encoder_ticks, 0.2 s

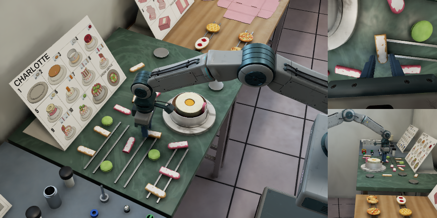R joints -16 60 -7 60 7 60 1, 713 148 30, 0 0 -100, -15 99 0, 31. Torso joints 539. Base. Camera 319 898 1065, 27 -62 -74, -92 -39 -1
1863,2731,1964,2734,2132,2731,2054,31,539,0,0,2048

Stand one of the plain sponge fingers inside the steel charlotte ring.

1863,2739,1965,2735,2132,2721,2054,31,539,0,0,2048
